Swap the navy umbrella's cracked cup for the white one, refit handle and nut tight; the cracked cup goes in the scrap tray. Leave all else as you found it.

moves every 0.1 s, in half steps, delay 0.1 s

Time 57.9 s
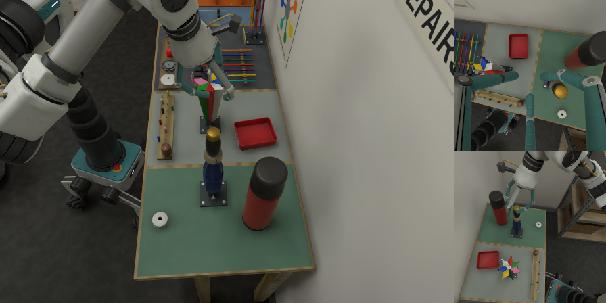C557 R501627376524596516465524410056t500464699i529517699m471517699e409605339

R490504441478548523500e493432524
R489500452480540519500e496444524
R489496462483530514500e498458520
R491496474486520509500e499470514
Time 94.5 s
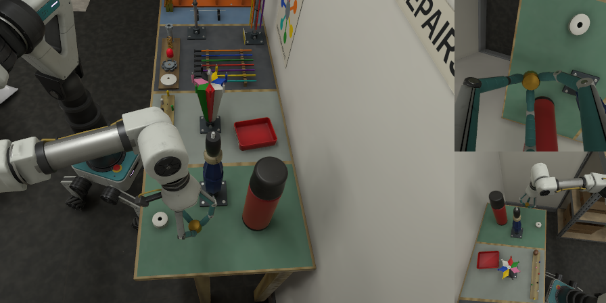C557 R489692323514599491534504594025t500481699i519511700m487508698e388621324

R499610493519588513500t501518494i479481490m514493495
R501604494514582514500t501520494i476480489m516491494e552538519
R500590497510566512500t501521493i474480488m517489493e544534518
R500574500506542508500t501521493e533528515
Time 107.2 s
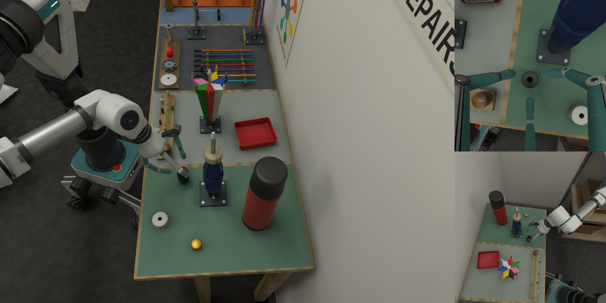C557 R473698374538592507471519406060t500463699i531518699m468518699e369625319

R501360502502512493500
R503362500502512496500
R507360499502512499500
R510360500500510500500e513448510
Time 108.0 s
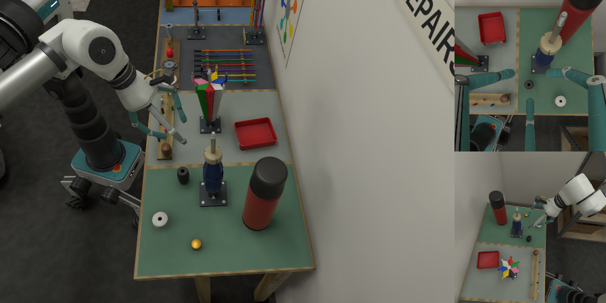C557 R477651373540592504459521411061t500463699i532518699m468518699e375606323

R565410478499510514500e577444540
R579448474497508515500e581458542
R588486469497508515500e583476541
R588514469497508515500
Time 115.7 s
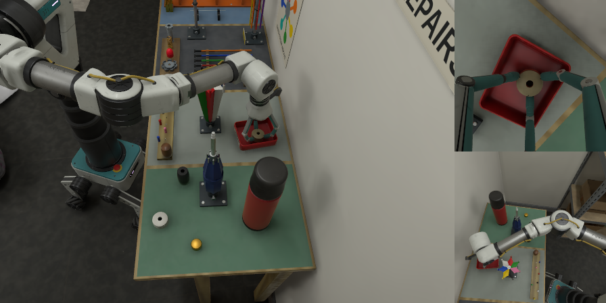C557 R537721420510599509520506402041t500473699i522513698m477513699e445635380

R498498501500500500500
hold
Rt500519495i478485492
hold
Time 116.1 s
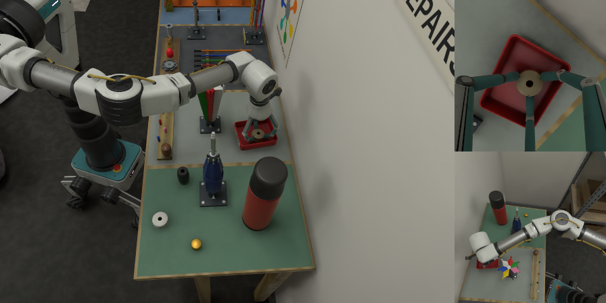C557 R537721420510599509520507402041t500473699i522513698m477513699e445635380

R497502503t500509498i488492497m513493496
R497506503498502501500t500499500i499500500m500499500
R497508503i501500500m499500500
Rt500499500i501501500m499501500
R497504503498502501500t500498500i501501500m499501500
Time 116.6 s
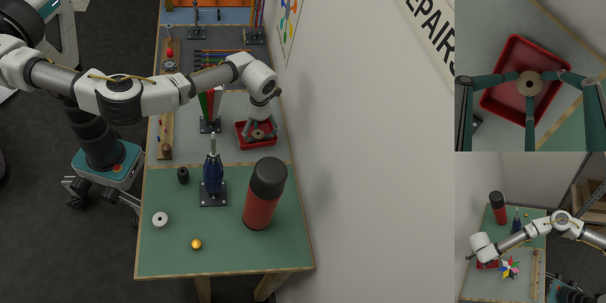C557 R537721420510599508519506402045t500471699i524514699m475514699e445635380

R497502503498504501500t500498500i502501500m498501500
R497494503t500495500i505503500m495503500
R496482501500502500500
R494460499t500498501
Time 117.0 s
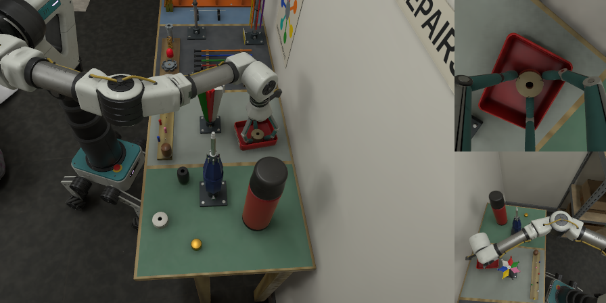C557 R537722420509599508517506402053t500466699i528517699m471516699e445635380

R492438496i502500501
R489416496500502497500
R482398497501508492500e480444457
R472388494501514486500e466434437
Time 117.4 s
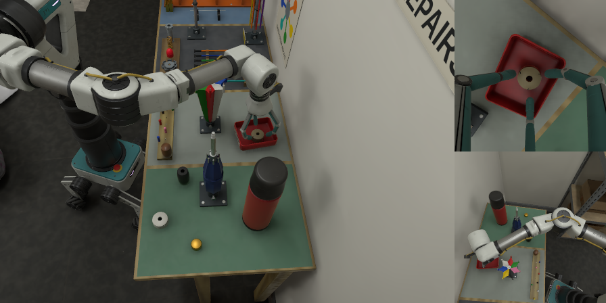C557 R536711419511599508516506402057t500466700i531517700m470517699e443629376

R461380488503518482500
R448382481503520482500
R437386471505522481500
R426398460505522481500
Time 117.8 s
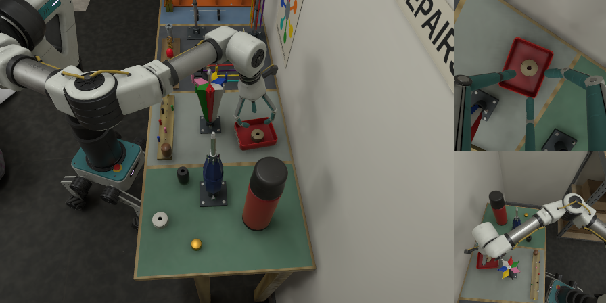C557 R530691416522597507506506400057t500466700i531517700m470517699e434617361

R416410448506522482500
R406430440506520485500
R400446432505520488500e395478407
R398462426505520488500e388488411
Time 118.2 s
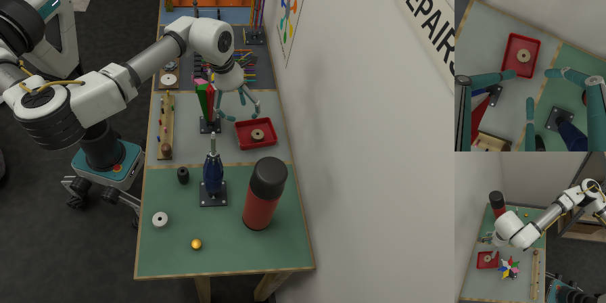C557 R516676407534594507494510401057t500466700i531517700m470517699e417612343

R395474423505520491500e380498414
R395488420506520492500
R397496419506520495500
R399502418506520498500
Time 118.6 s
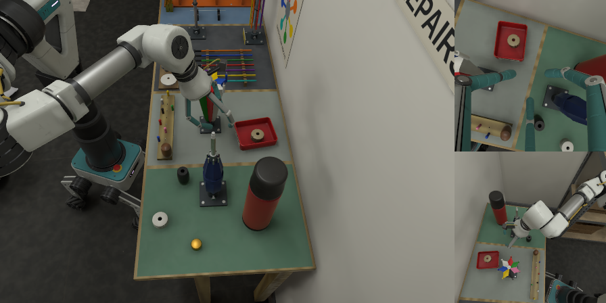C557 R499672393541591506483514402057t500466700i531517700m470517699e396613329

R400506416504520499500
R403512417506520501500e378530458
R404518415505520503500e376528465
R409524414505522506500e379528473
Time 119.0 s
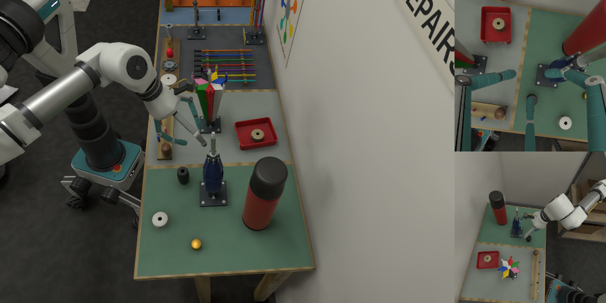C557 R482674377543590504471518406057t500466700i531517700m470517699e374618321

R413532413505522509500
R420542413503520510500
R428554412502520512500
R440566415503520513500
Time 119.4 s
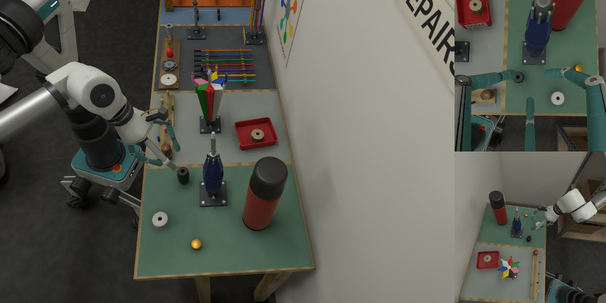C557 R467680361539592502459519411057t500466700i531517700m470517699e356624318

R452580420501522514500
R470592426501522514500t500499500
R486602436500522516500
R498600447500520513500
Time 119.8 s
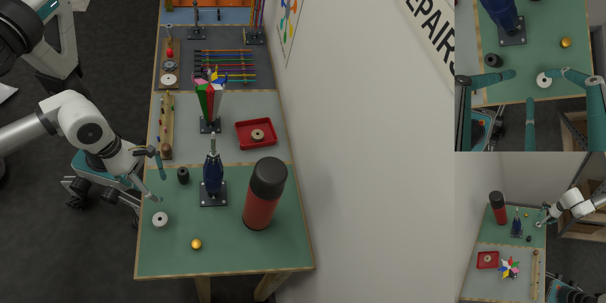C557 R459695347532595499447517417057t500465700i531517700m470517699e350629318

R506590464499516511500e522506498
R508570478499510508500e523504499
R506550492
R502530499
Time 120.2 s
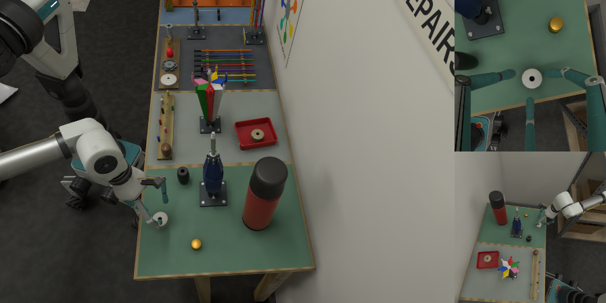C557 R459710340525597497438513422057t500465700i531517700m470517699e354630318

R498514501
hold
R500498503
hold
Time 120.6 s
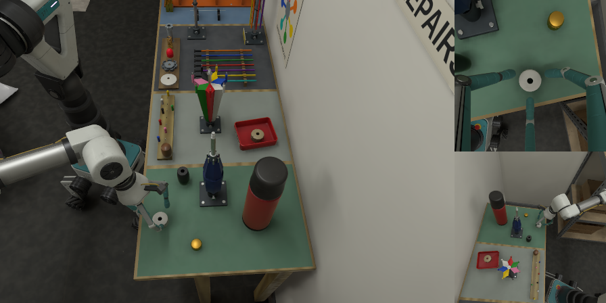C557 R460713340524597496438512422057t500465700i531517700m470517699e354631318

hold
R500504503t500499500i501501500m499501501
R498514504
R497530503m499501500
R497538503
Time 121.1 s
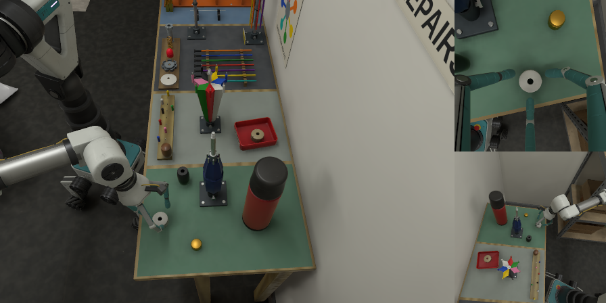C557 R460716340524597496438512422060t500464700i531518700m469518700e355631318

R497538503
R500528503499502498500
R500516503
hold
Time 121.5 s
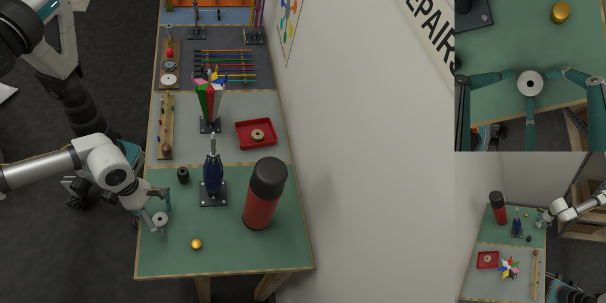C557 R460722340524597496438512423060t500464700i531518700m468518699e356633318

hold
hold
R497498503500498500500t500506500i495497500m504497500
Rt500511500i490494500m509495500
R497498503500496500500t500506500i495497500m505497500
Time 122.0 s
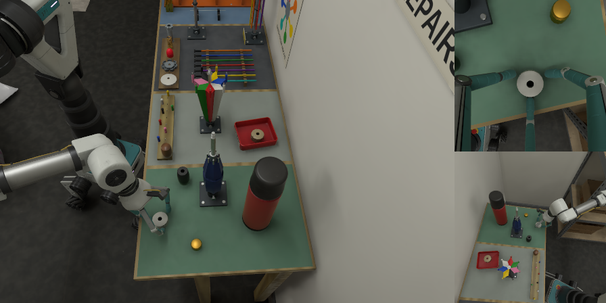C557 R459722340525597496438512422049t500470700i527515700m472516699e355633318

Rt500506499i492496498m508496499
R498498504500496500500t500513496i483491494m516491495
Rt500520493i474485490m525485491
R498498501500496500500t500520494m526485491
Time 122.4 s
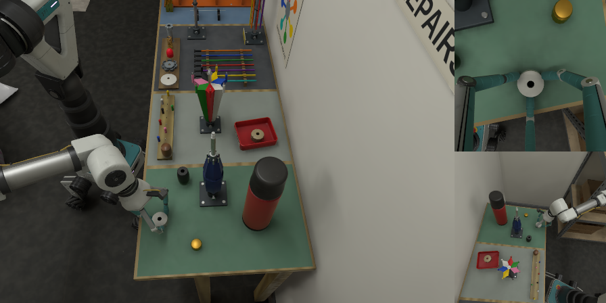C557 R459722340525597496440512421041t500474698i523514699m475514699e355633318

R498496501t500518495i475485491
R498486501
R500474503m525486491
R501454504500498497500
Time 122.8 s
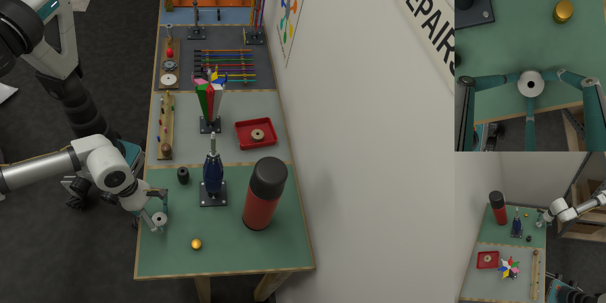C557 R459721340525597497441512420041t500475698i523514699m476514699e355633318

R501438504499498496500
R504414507498498491500
R506396511499498486500
R509380514499498483500
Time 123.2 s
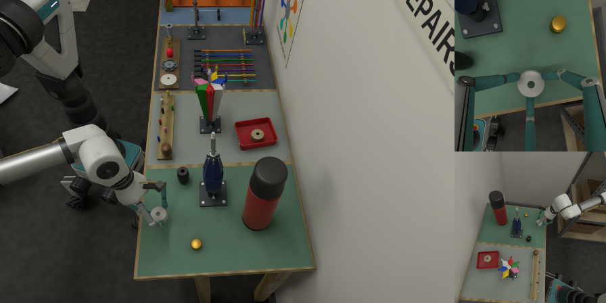C557 R460708341529596497442515420041t500475698i523514699m476514699e351631318

R511372514499498483500
R514370514499498486500e486476499
R518370516497498487500e496474501
R521370519498496488500e510472502
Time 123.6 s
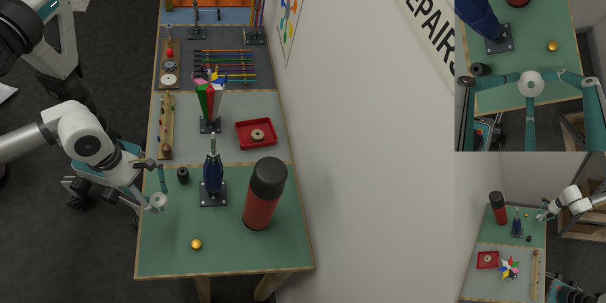C557 R464685343538592496445520419041t500475698i523514699m476514699e349627318

R522370521498496491500e520468502
R527370520
R531370521499498498500i475484491m526487491
R536372525500498503500
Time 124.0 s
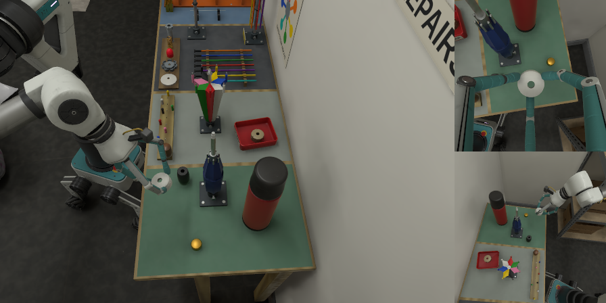C557 R468663346542591496447521418041t500475698i523514699m476514699e355620318

R541376528499498506500
R551380533499496508500e587430521
R560386539502496512500
R574398546501498514500
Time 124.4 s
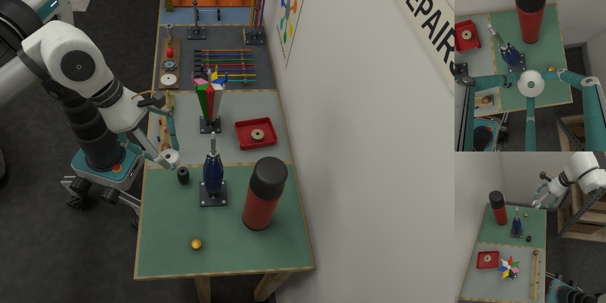C557 R477643351538593497448519417041t500475698i524514699m476515699e370609322

R586418554500498516500
R596452561500498516500
R596486561501498517500
R576518549501498514500
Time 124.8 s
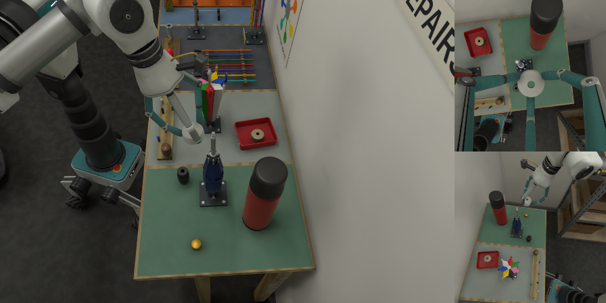C557 R492633360528596499447514416041t500475698i524514699m476515699e392598332

R549538532499498511500
R523540515e523508509
R505532506
R500518503t500517496i474486491m525485491
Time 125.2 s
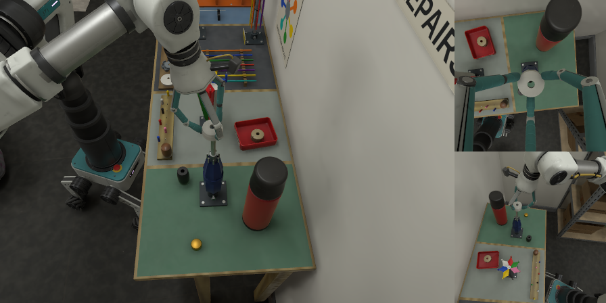C557 R498640364523597498447511416041t500475698i524514699m476515699e400598336

R497508503502500499500
hold
hold
hold
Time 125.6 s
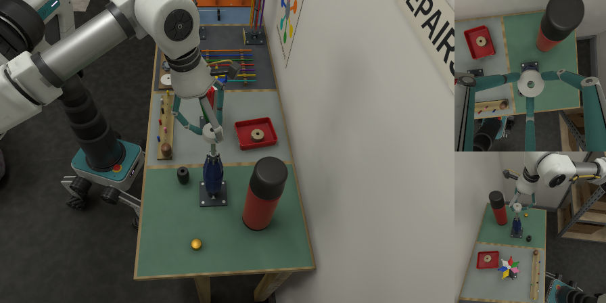C557 R498641364523597499447512416041t500474698i523514699m476514699e399599335

hold
R501500504
R502504506t500517495i475485491m526487491
R502510506
R499516506
R497524503
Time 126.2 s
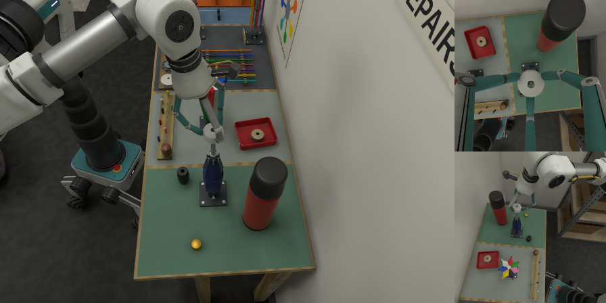C557 R499642364523597499448512416041t500475698i524514699m476514699e399600335

R497532503
R498546501
R500560503
R498570501
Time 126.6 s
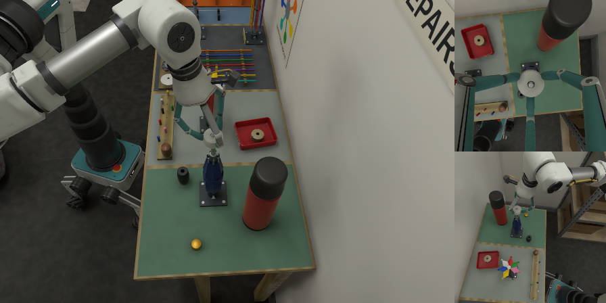C557 R499649364523597499447512416041t500475698i524514699m476514699e399603333

R498572504e494532487
R498562504e494524489
R498548504
R497532503
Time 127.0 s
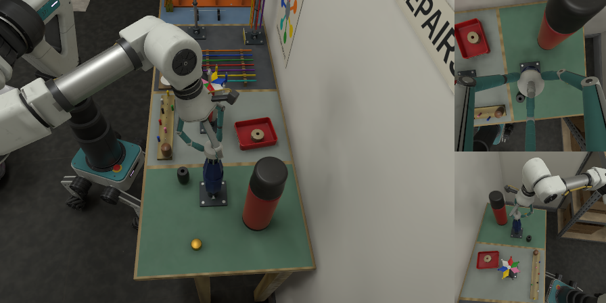C557 R499661364523597499447512416041t500475698i524514699m476514699e398608331

R497524503
hold
R500504503
hold
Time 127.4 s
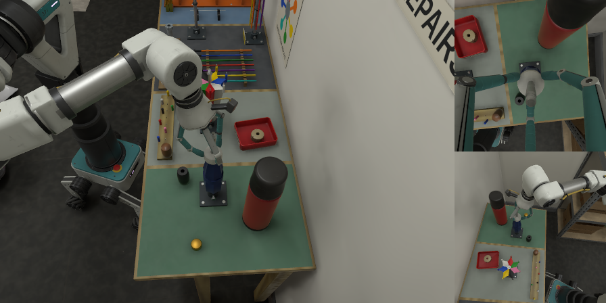C557 R499665364523597499447512416041t500475698i524514699m476514699e397609331

hold
R500500503t500508498i487493496m513493496
R500500503500498500500t500501500i500500501m500500501
R500500503500496500500t500499500i501500500m499500500
R500498503t500499500i501501500m499501500
R500490503t500498500i501501500m499501500
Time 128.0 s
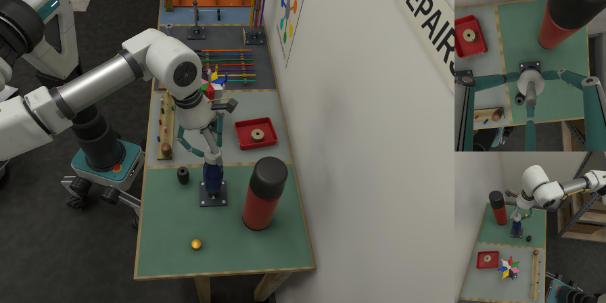C557 R499665364523597499449512415045t500473699i526515699m474515699e398609331

R500476503t500498500i502501500m498501500
R498450504t500492500i506503500m494503500
R498426504
R498410504t500494501
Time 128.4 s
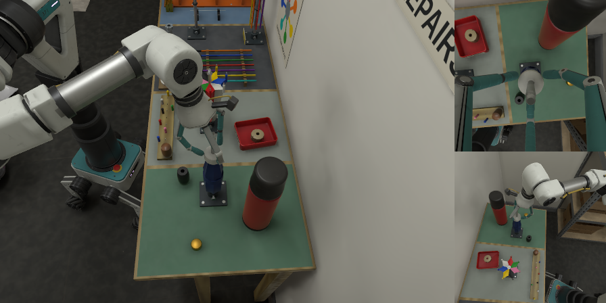C557 R499661364523597500449512415055t500467699i530517699m470518699e398607332

R498404504e506460516
R495404504500498500500e504456517
R489410506499498498500
R467426514501496494500
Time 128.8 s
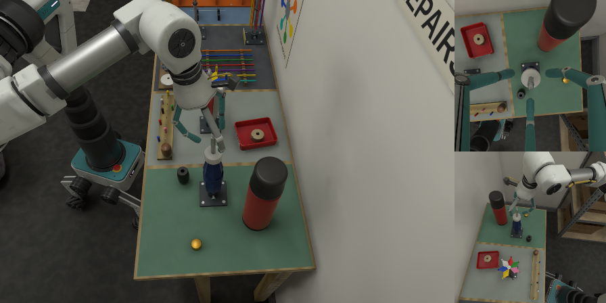C557 R499645364523597500449512415061t500463700i532518699m468519699e399600335

R442446524501494489500
R417470532503492485500
R406494536503490482500
R411530534502490483500
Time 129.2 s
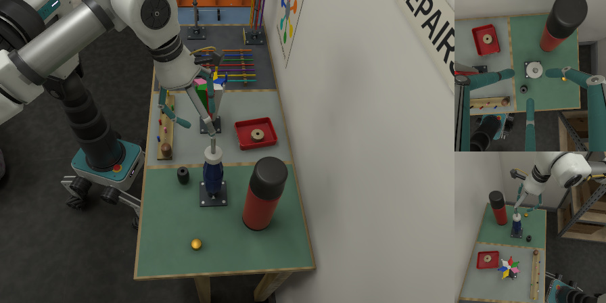C557 R489636368530595502453516413061t500463700i532518699m468519699e388600329

R425566531503488485500
R441598525501488486500e417566459
R456616518503488487500e422568465
R467626514501488489500e434566474
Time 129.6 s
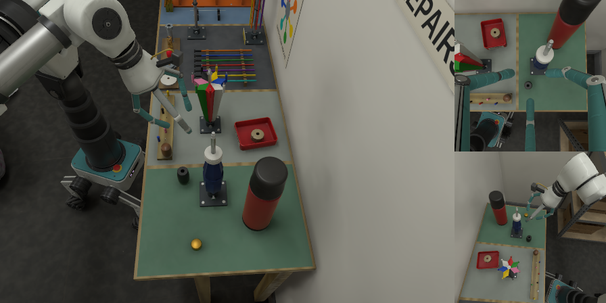C557 R477648372540592504461521410061t500463700i532518699m468519699e374610322

R476628512501488492500e443566477
R482630510501488494500e453558484
R488630507499488496500
R491630505499488498500
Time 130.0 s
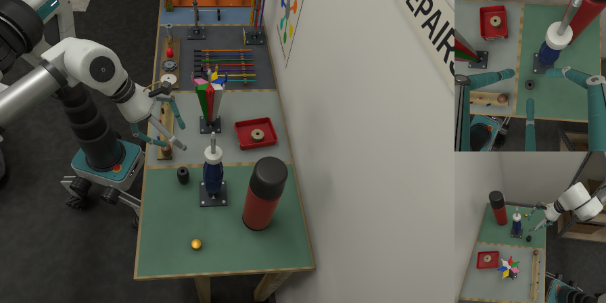C557 R474671374544590508469523408061t500463700i532518699m468519699e366620319

R494628505497488500500
R495616504498490501500
R497600503498492501500
R497574503
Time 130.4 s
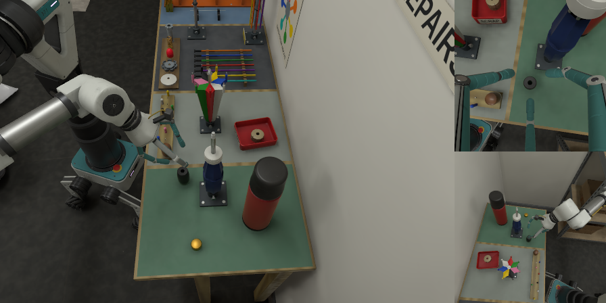C557 R473693375543590510475522406061t500463700i532518699m468519699e365628318

R497548503
R498524504500498500500
hold
hold
